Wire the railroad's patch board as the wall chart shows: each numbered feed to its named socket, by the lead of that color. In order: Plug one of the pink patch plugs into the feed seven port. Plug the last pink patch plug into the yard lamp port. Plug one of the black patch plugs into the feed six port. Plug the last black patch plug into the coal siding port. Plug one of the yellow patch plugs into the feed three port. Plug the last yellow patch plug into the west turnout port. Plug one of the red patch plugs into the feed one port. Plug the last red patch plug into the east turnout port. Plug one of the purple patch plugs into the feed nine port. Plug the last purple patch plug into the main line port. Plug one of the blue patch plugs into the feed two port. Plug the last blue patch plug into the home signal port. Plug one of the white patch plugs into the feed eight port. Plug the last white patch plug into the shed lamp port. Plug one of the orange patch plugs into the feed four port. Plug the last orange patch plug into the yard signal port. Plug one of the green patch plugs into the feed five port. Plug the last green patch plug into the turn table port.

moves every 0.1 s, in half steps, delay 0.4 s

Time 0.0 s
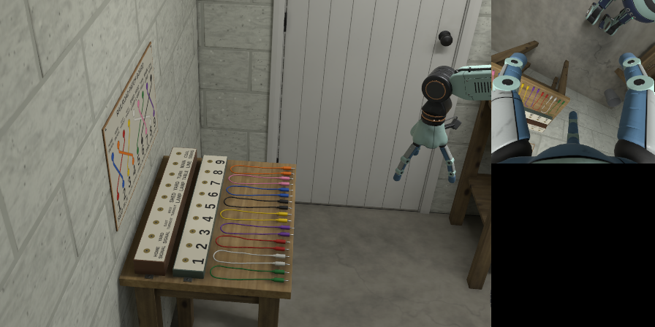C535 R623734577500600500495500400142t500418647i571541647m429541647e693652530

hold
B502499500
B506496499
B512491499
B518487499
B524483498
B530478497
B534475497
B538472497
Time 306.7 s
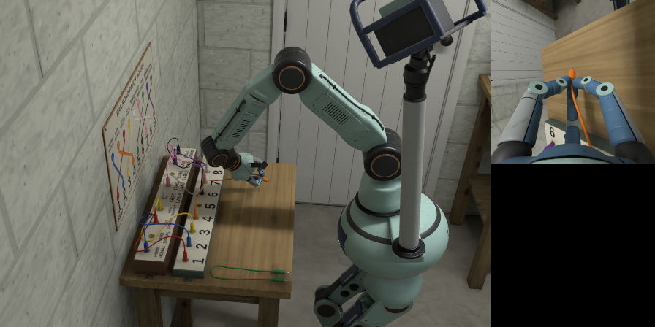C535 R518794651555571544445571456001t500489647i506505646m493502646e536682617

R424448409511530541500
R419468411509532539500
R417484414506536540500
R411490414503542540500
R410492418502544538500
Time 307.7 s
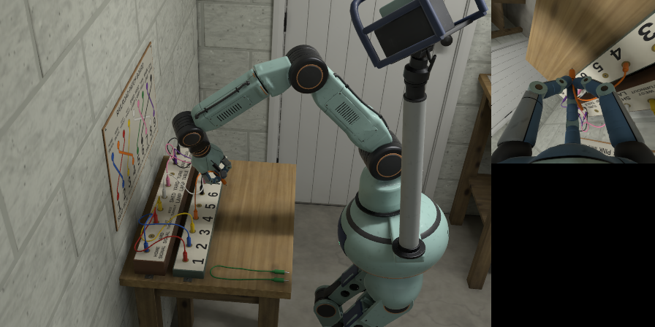C535 R486769617532588536406534500001t500489647i506505646m492502646e542676604

R401504441489556534500
R420508453491548527500
R441514468490536519500
R467526482495520511500
R486536495497508506500
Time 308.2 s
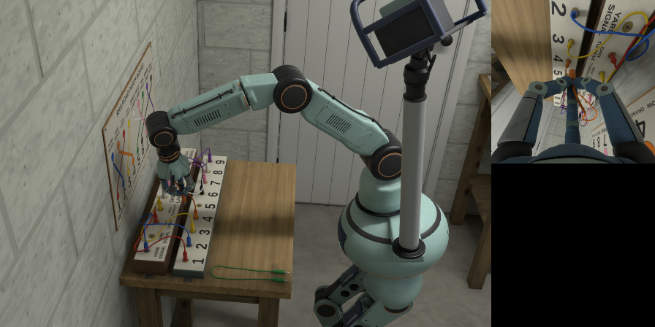C535 R457768595513597521413501550002t500489647i506505646m492502646e531688598

R496544499
R499546501
R499536499
R497526494
R491518489
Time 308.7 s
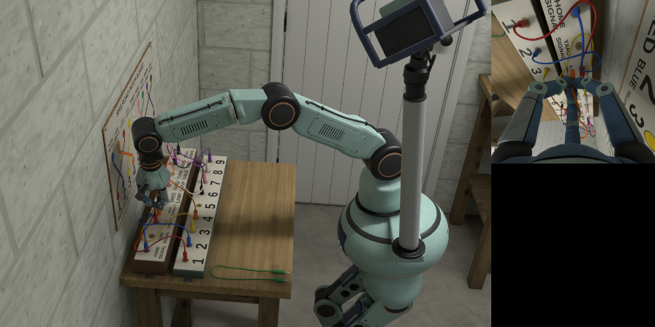C535 R443773587503599513431493572002t500489647i506505646m492502646e525698596

R484512482
R483508478
R483504478
R484502482
R488502486
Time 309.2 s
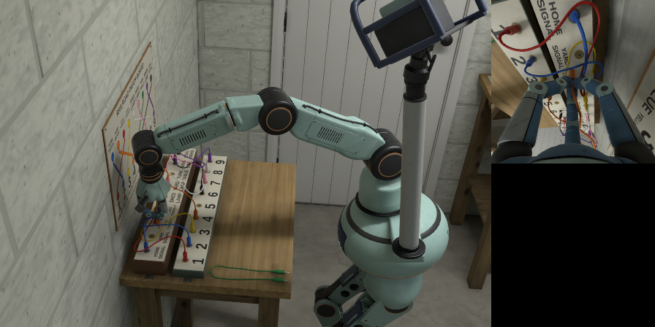C535 R442782586503599513431493572002t500489647i506505646m492502646e523702595

hold
hold
hold
R499504504497500503500
R497508509494500503500
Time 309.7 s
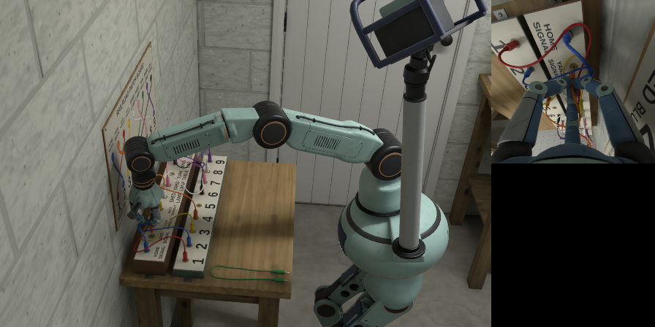C535 R438783581503599513431493572002t500489647i506505646m492502646e520710592

R499508510
R499508507499500501500
R501508504
R501508504
hold
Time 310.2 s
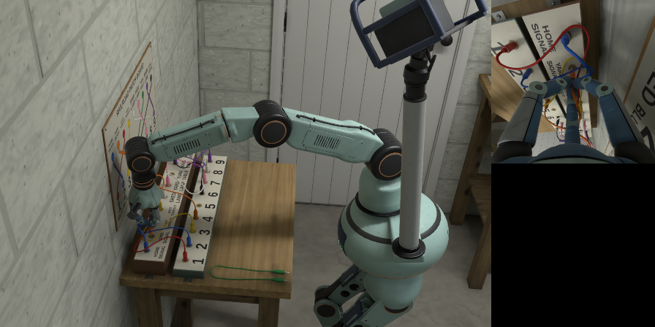C535 R437784582502599511431493572002t500489647i506505646m492502646e520709593

Rt500501500i498495498m503501499
Rt500502499m505503498
Rt500503499m506503498
Rt500506497m506503497
Rt500508496m506500497
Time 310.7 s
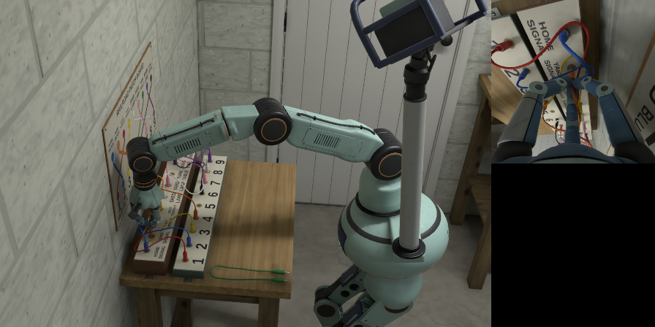C535 R437785583501599510431493572002t500489647i506505646m492502647e520708594

Rt500509495m503497498
Rt500503498i500499499m498497500
R500506500t500506497i495496497m503495498
R499510499t500510495i491494494m507493495
R499514499t500512494i489492493m509492493
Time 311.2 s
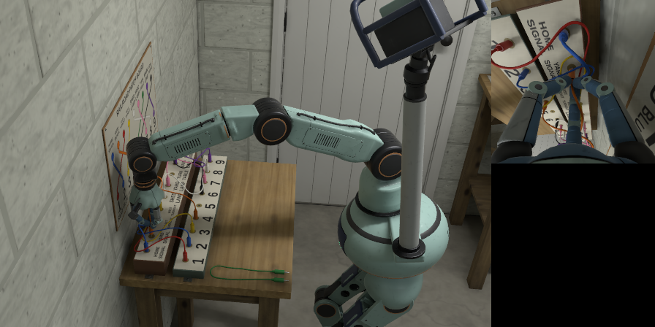C535 R437786583501599510431493572002t500488647i506504646m496506645e520708594

R500514497t500513494i488492492m510491492
R499514499t500513493i487491491m512490491
R500518500t500514493i486490490
R500520500
R500522500
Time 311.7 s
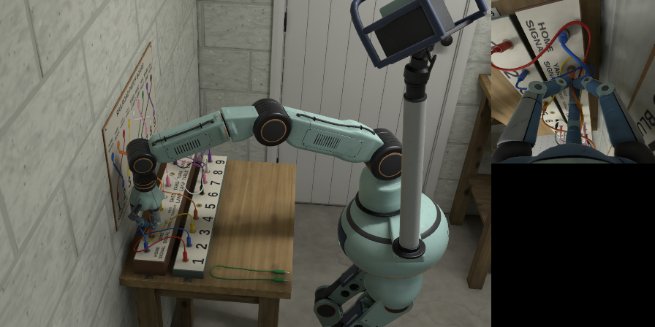C535 R437787583501599510431493572001t500489647i506505645m496505645e520709594

R500522500
R500526500
R500530500
R497502500
hold
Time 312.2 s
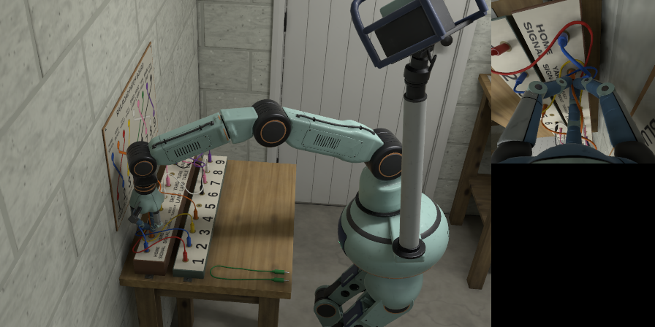C535 R437789582500599510431493572000t500490646i506505645m496505645e520709593

hold
hold
hold
hold
R501500501
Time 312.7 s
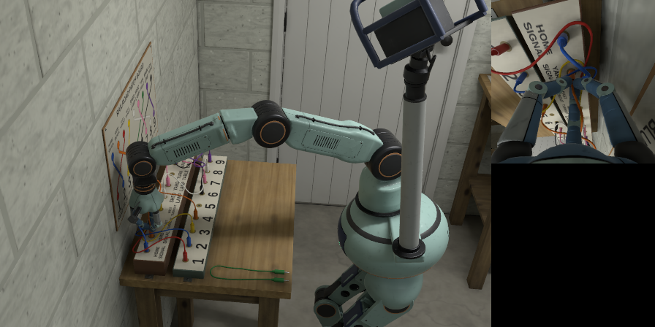C535 R437788582501599510431493572000t500489647i505505645m496505644e520710593

R501498501
hold
hold
Rt500496499i504502500m496502500
hold
Rt500495499
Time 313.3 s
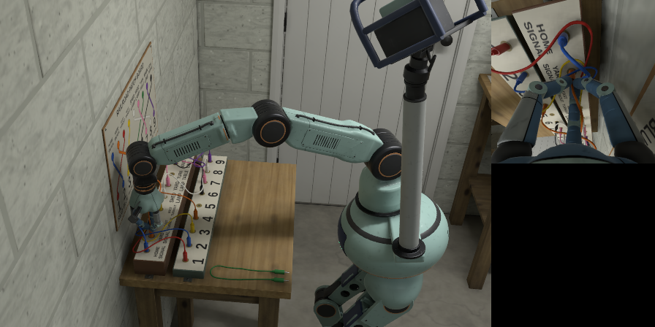C535 R437788583501599510431493572000t500489647i506505645m497505644e520709593

Rt500495499i504502500m496502500
Rt500495500i505502501m494503502
Rt500494500i504501501m494502502
Rt500492500m495501502
Rt500492501
Rt500491501m498500501
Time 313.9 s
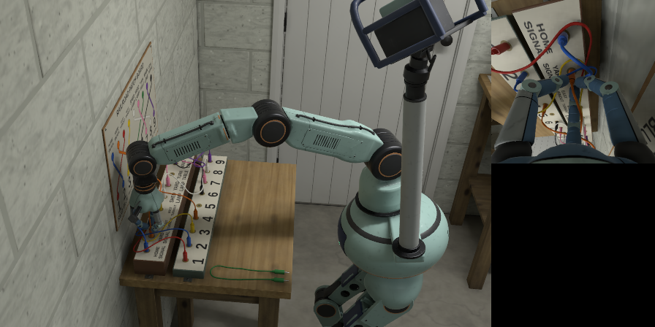C535 R437788583501599510431493572010t500483645i510507645m492507644e520709594

Rt500490501
Rt500491501
Rt500491500
R500498500t500491500
R500490500t500491500
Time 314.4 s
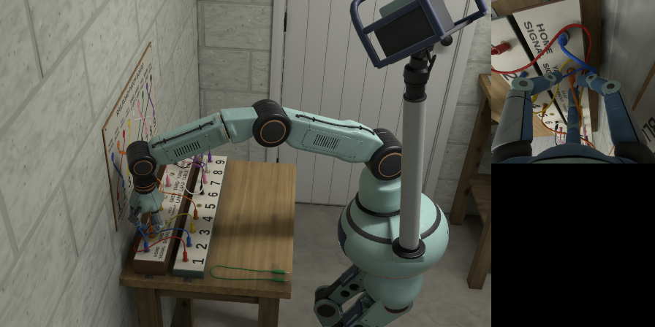C535 R437788583501599510431493572023t500471646i513508646m487508646e520709593

R500478500t500494500
R500456500
R500436500501500499500
R500420500
R501414499
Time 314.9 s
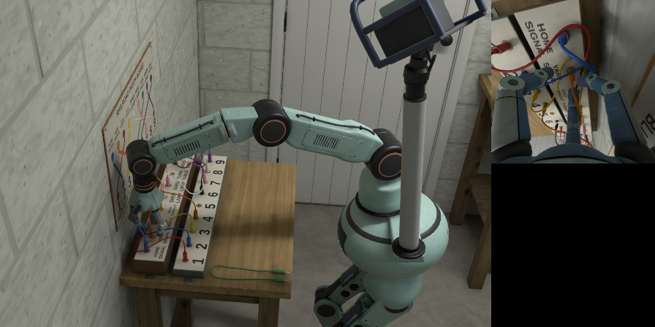C535 R437787583501599510431493572033t500457647i513508646m487508646e520709594

R513426496500498497500
R530452492500494494500
R558482483501488493500
R583508477503484491500
R603524471500480492500
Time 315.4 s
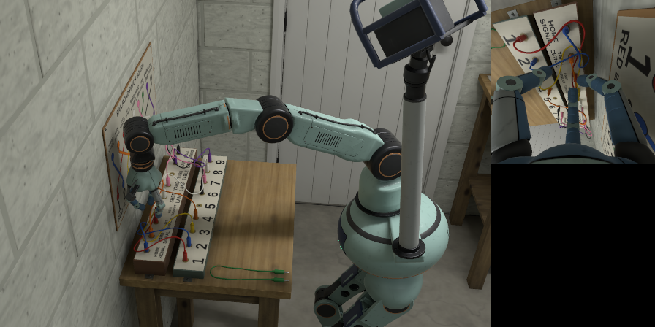C535 R437768582501599511431493572034t500455647i513508646m487508647e521706593

R611530468498478493500
R614532468498478493500
R617534468499478496500
R615534470496476499500
R615534470494476500500
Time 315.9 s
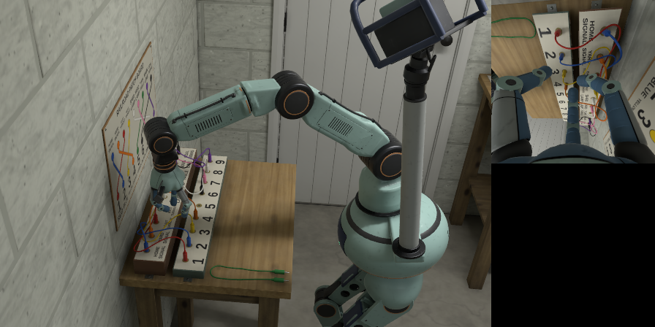C535 R457767577506599512421497561034t500455647i513508646m487508647e533688593

R615534470494474500500
R615532470494474500500
R615532470492474500500
R615534470492472500500
R606540471490472502500
